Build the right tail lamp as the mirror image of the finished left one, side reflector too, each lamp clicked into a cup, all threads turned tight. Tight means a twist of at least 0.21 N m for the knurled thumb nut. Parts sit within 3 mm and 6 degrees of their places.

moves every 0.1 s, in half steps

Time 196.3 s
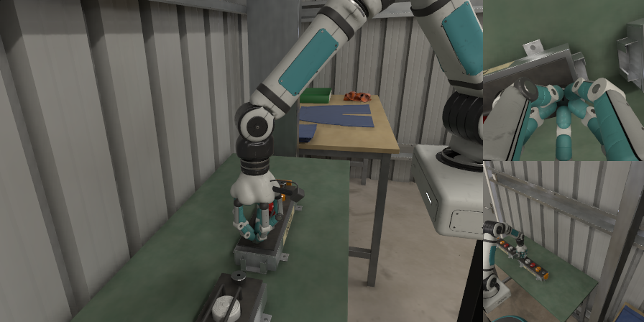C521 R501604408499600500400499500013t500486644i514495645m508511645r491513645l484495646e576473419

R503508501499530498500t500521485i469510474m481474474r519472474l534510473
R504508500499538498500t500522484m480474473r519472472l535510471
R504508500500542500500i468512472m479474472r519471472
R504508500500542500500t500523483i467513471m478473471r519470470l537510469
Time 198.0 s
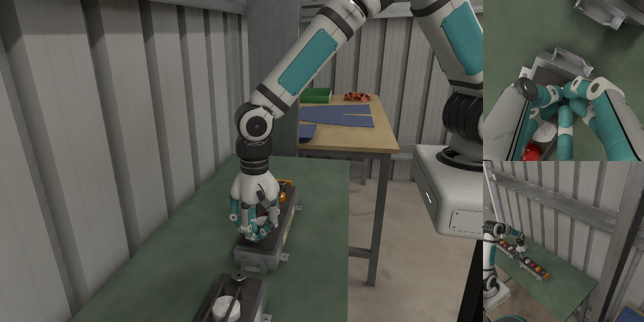C521 R501604408500600500430500572012t500486644i514493645m511510645r494513645l484497646e576473419

hold
hold
R503508498499522498500
R503508498499542498500
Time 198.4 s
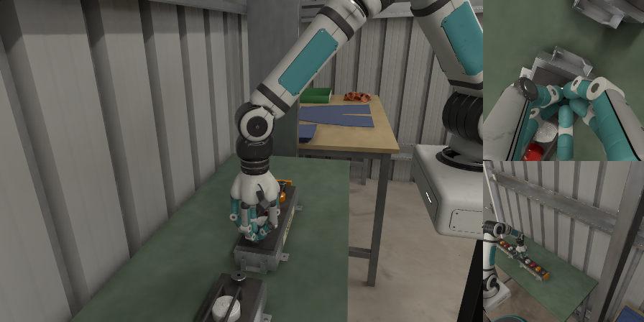C521 R501604408499600500432500573013t500486644i514493645m511510645r494513645l484497646e576473419

R503508498500550500500
R503508498500548500500
R503508498499532498500
hold
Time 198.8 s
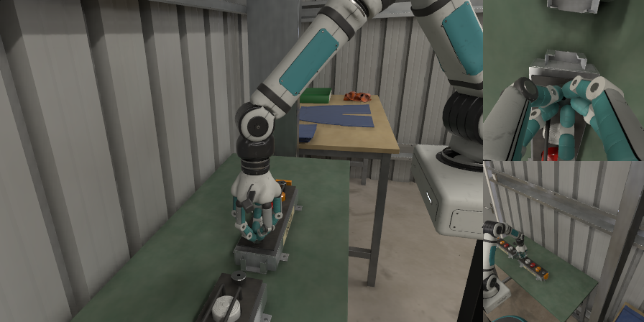C521 R501604408499600500459500591014t500486644i514492645m513509645r496514645l484499646e576473419

hold
R503504498
R503498498m473469462r520466463l541508461
Rt500520485i470513474m478476474r515473474l533506473
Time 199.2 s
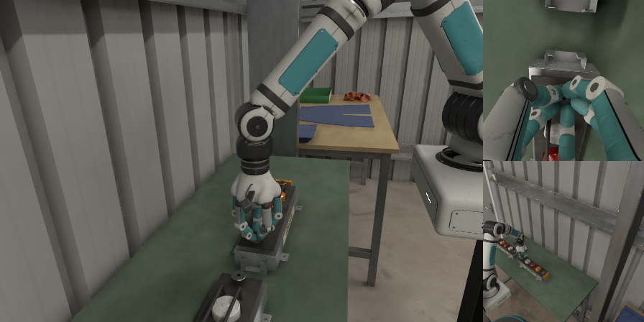C521 R501604408500600500460500591014t500486644i514492645m513509645r496514645l484499646e576473419

Rt500505496i489507492m490492492r504489492l513500491
Rt500494502i504502501m500505501r494503501l497496500
Rt500492503i507501502m501508502r492505502l495495501
Rt500491503i509502502m501509502r491505502l494494501
R503498501t500496501i506500501m500507501r493503501l495494501
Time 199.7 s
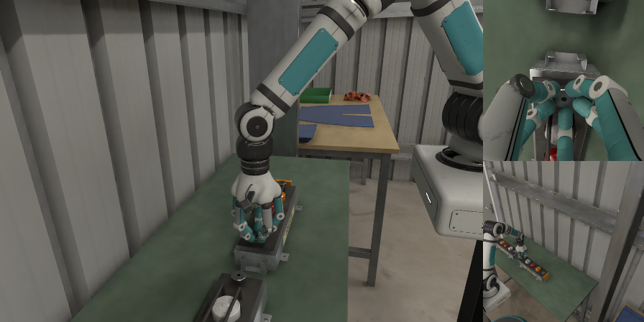C521 R501604408500600500460500592025t500479646i519493647m513515646r490518646l480495646e576473418

R501490502i502500500m499502500r497500500l499498500
R502480503499500503500t500499500i501499500m500502500r499500500l499499500
R508464502500500507500t500495500i504498500m503504500r498503500l496499500
R517448502497500511500t500492500i508497500m505506500r496506500l492498500
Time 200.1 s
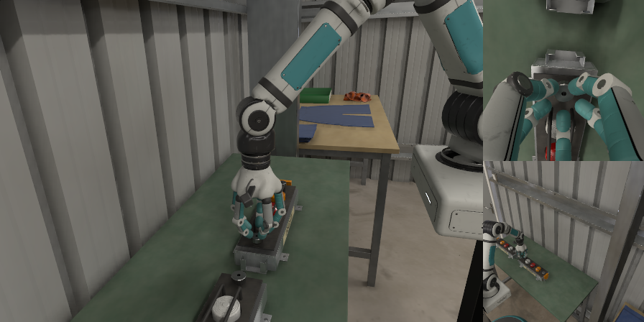C521 R501600408498600500460499592031t500477647i522493647m513519647r486519646l478492646e580471419

R528430505498500520500t500490500i510497500m506508500r494508500l490497500
R536418507495500528500t500489500i511496500m507509500r493509500l489497500
R543412507494500534500t500489500i511496500m507510500r493510500l489496500
R546414508495500535500t500490500i510497500m507509500r494509500l490497500
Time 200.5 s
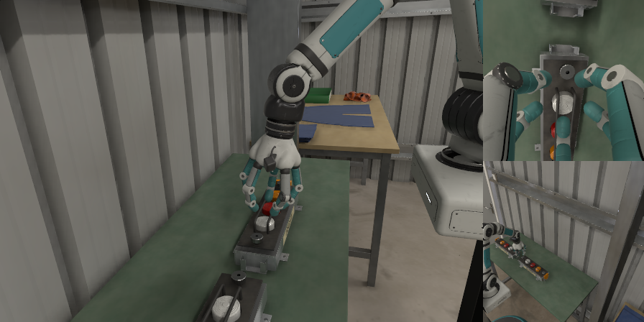C521 R507586409482598497461496592052t500465647i532489647m520527646r480527646l468489646e603461422

R543422507497500534500
R536432507496500530500m502503500
R526450506496500521500
R518468503498500513500
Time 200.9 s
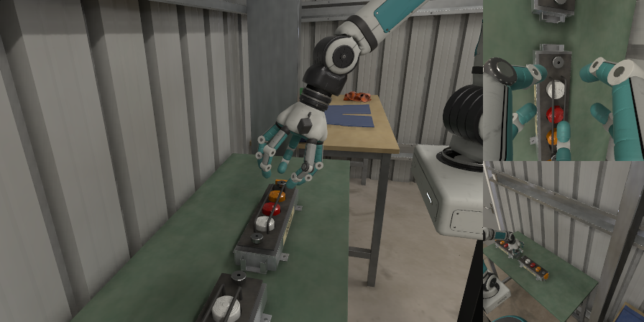C521 R515569410458591494463489592069t500457647i540487647m525535647r475534646l460487646e628458426

R508484502500500507500
hold
hold
hold
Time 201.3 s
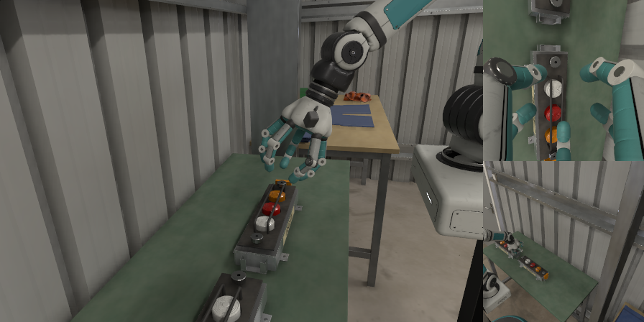C521 R516566410454589493463488592070t500457647i541487647m525535647r475535646l459487646e631458426

hold
hold
R500498504
hold
hold
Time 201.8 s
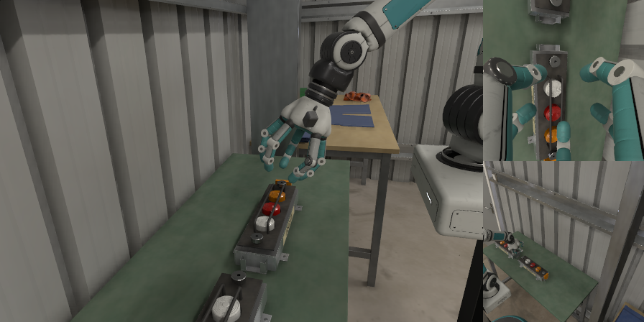C521 R516566410454589493463488592070t500457647i541487647m525535647r475535646l459487646e631458426

hold
hold
hold
hold
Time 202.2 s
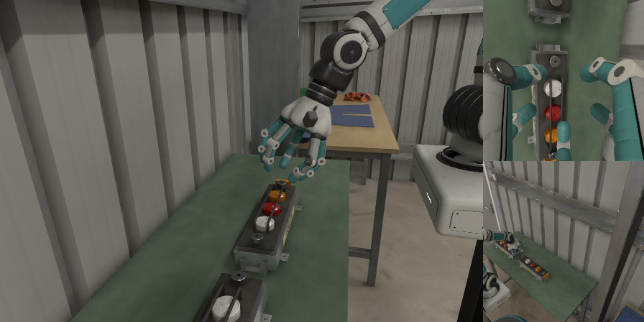C521 R516566410454589493463488592070t500457647i541487647m525535647r475535646l459487646e631458426

hold
hold
hold
hold
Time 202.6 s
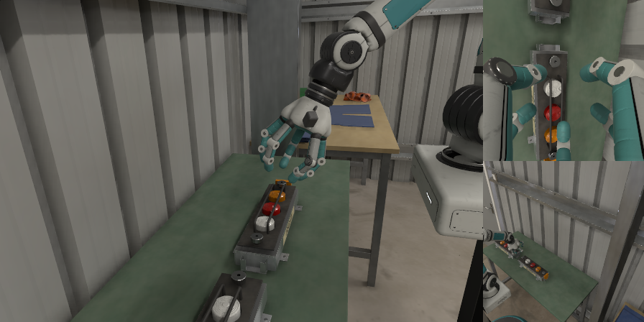C521 R516566410454589493463488592070t500457647i541487647m525535647r475535646l459487646e631458426

done
